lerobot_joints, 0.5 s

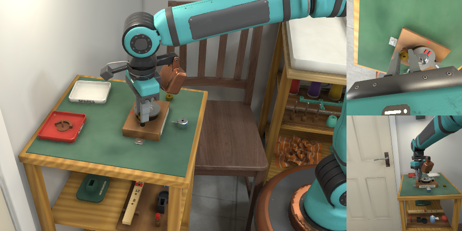R joints -6 3 102 0 75 158, 681 61 908, 0 0 -100, 47 -88 0, 20. Camera 592 865 1523, 1 -79 -61, -100 -4 3
{"j1.pos": -5.6, "j2.pos": 3.2, "j3.pos": 101.7, "j4.pos": 0.1, "j5.pos": 74.7, "j6.pos": 157.8, "grip.pos": 18}

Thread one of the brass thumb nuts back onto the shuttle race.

{"j1.pos": -5.6, "j2.pos": 3.3, "j3.pos": 101.8, "j4.pos": 0.0, "j5.pos": 74.7, "j6.pos": 166.9, "grip.pos": 0}
